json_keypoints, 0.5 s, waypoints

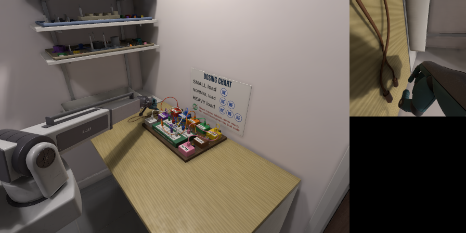R 856 411 39, 73 -21 -65, 28 96 0, 7, tips 17 29 104, 18 67 105, 6 36 87, -9 32 79, -18 32 70. Base. Camera 69 -609 693, 60 63 -49, 72 -70 -3
{"arm": {"points": [768.4, 436.7, 116.6, 852.6, 398.3, 39.0, 860.2, 424.4, 39.1], "thumb": [17.3, 29.1, 104.2], "index": [17.6, 66.7, 105.3], "middle": [6.0, 36.0, 86.9], "ring": [-8.9, 31.8, 78.8], "little": [-18.0, 32.3, 70.0]}, "base": [0.0, 0.0, 0.000]}

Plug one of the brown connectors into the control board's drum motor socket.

{"arm": {"points": [768.4, 435.9, 110.6, 852.4, 397.5, 32.8, 860.1, 423.9, 32.9], "thumb": [17.5, 28.6, 104.2], "index": [17.2, 66.8, 105.0], "middle": [5.9, 36.1, 86.4], "ring": [-8.9, 31.7, 78.3], "little": [-17.7, 32.6, 70.5]}, "base": [-0.1, -0.2, 0.000]}
